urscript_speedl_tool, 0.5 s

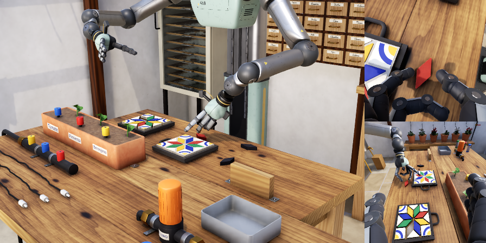R -273 329 1882, 60 32 -73, -76 -7 -65, 126, tips 0 -75 145, 23 74 147, 0 74 147, -23 74 147. L 70 598 1689, -48 81 32, 55 -1 84, 34, tips 0 27 145, 23 -103 128, 0 -25 147, -23 22 98. Base. Camera 646, -1 32 95, 100 2 0

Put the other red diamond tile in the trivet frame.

speedl(in_tool([0.000, 0.000, 0.000, 0.00, 0.00, 0.00]), a=5) # right
rq_move(0) # right
set_thumb([0.000, 0.000, 0.000]) # right
set_index([0.000, 0.000, 0.000]) # right
set_middle([0.000, 0.000, 0.000]) # right
set_ring([0.000, 0.000, 0.000]) # right
speedl(in_tool([-0.021, 0.000, 0.029, -0.01, 0.00, 0.01]), a=5) # left
rq_move(187) # left
set_thumb([0.000, 0.000, 0.000]) # left
set_index([0.000, 0.000, 0.000]) # left
set_middle([0.000, 0.000, 0.000]) # left
set_ring([0.000, 0.000, 0.000]) # left
set_base([0.000, 0.000, 0.000])
